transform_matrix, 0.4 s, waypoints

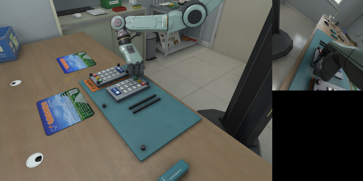R 602 -27 42, 0 1 -100, -38 92 1, 0, tips 22 41 129, 24 69 131, 8 53 81, -13 50 73. Base. Camera 656 705 522, -6 -78 -62, -100 9 -2
matrix: -0.925 -0.381 -0.001 0.602 -0.381 0.924 0.006 -0.027 -0.001 0.006 -1.000 0.042; gripper: 0.000; thumb: 0.022 0.041 0.129; index: 0.024 0.069 0.131; middle: 0.008 0.053 0.081; ring: -0.013 0.050 0.073
base: 0.000 0.000 0.000

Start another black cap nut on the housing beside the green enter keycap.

matrix: -0.973 0.231 0.010 0.601 0.231 0.973 0.013 -0.031 -0.006 0.015 -1.000 0.040; thumb: 0.023 0.048 0.127; index: 0.025 0.063 0.128; middle: 0.008 0.053 0.078; ring: -0.014 0.051 0.068
